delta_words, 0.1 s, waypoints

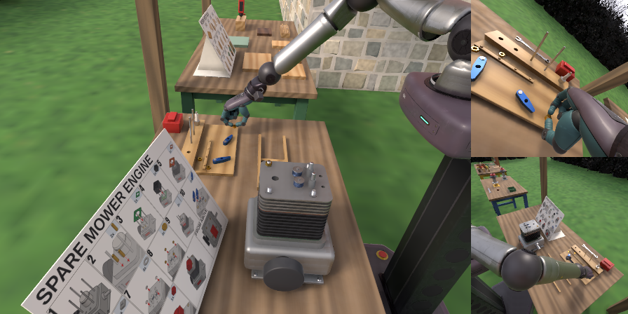R 10 590 1000, 0 100 0, -99 0 13, 2, tips 17 34 106, 19 57 109, 7 44 64, -10 41 58, -21 40 52. Base. Camera 628, 1 59 81, 100 -3 0

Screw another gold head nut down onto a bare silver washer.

R up 15 near 1 close 1t501508496i501493496m500501498r499501498l500501499 B501500500
